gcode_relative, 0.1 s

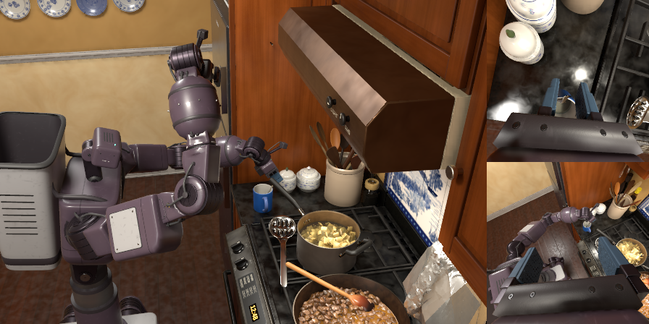R 449 -24 1609, 25 76 -61, 95 -30 1, 94. L 755 286 1051, 53 3 -85, 9 -100 2, 30. Camera 350 -1418 2139, 14 85 -50, 99 -16 -1

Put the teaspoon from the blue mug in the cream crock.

G4 P0
